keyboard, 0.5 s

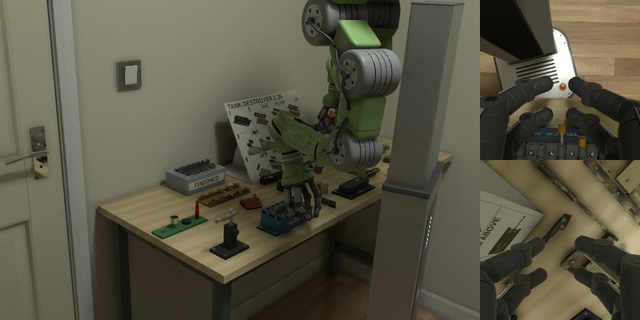R 382 522 1925, 0 100 0, 100 0 -1, 29, tips 18 -22 146, 18 23 147, -18 22 147, -18 -22 147. L 207 596 1281, 29 92 -26, -69 1 -73, 14, tips 18 15 146, 18 -15 147, -18 -15 147, -18 15 147. Base. Camera 658, 1 33 95, 100 -3 0

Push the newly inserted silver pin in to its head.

L> d1 w13 x1 thumb 0 -1 0
